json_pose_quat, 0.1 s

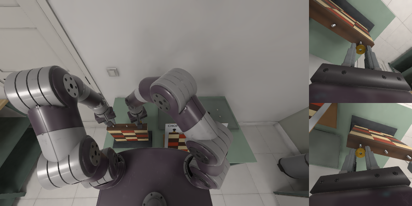R 318 94 321, 0 0 -100, -44 90 0, 27. L 313 267 321, -1 0 -100, -44 90 0, 26. Base. Head 0 54. Camera 15 2 947, 58 0 -81, 0 -100 0
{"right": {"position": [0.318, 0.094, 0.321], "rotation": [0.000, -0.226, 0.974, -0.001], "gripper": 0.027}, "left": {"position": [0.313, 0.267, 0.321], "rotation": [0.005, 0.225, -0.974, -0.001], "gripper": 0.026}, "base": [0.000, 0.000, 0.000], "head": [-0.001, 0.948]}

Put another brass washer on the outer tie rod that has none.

{"right": {"position": [0.317, 0.093, 0.318], "rotation": [0.001, -0.226, 0.974, 0.000], "gripper": 0.000}, "left": {"position": [0.313, 0.268, 0.318], "rotation": [0.004, 0.225, -0.974, -0.001], "gripper": 0.000}, "head": [0.001, 0.949]}
